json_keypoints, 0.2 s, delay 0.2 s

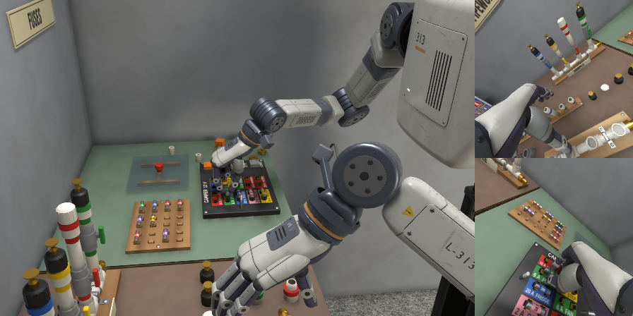R 473 -255 46, 0 0 -100, 100 -1 0, 0, tips 15 38 124, 16 58 125, 6 45 63, -10 43 56, -22 42 51. L 471 298 203, 0 1 -100, -100 0 0, 96, tips 15 12 123, 21 -106 124, 4 -106 125, -13 -107 122, -28 -104 102. Base. Camera 557 707 629, -10 -88 -46, -99 11 0
{"right": {"points": [472.6, -255.6, 165.8, 462.7, -255.2, 45.8, 482.7, -255.4, 45.8], "thumb": [15.0, 37.7, 123.7], "index": [15.9, 57.9, 125.0], "middle": [6.4, 45.1, 62.7], "ring": [-10.3, 42.8, 55.7], "little": [-22.1, 41.7, 50.9]}, "left": {"points": [471.4, 297.1, 323.3, 413.4, 298.0, 203.3, 529.4, 298.0, 203.3], "thumb": [15.0, 12.0, 123.1], "index": [21.1, -105.7, 124.2], "middle": [4.0, -106.2, 125.3], "ring": [-12.5, -106.9, 121.5], "little": [-28.1, -104.4, 102.2]}, "base": [0.0, 0.0, 0.000]}

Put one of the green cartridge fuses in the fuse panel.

{"right": {"points": [471.4, -254.8, 156.1, 461.5, -254.2, 36.1, 481.5, -254.9, 36.1], "thumb": [16.0, 44.7, 121.7], "index": [16.9, 49.9, 122.0], "middle": [6.4, 45.1, 62.5], "ring": [-10.7, 42.3, 56.4], "little": [-21.7, 41.7, 50.7]}, "left": {"points": [471.2, 296.9, 323.5, 413.2, 297.8, 203.5, 529.2, 297.9, 203.5]}, "base": [0.0, -0.1, 0.000]}
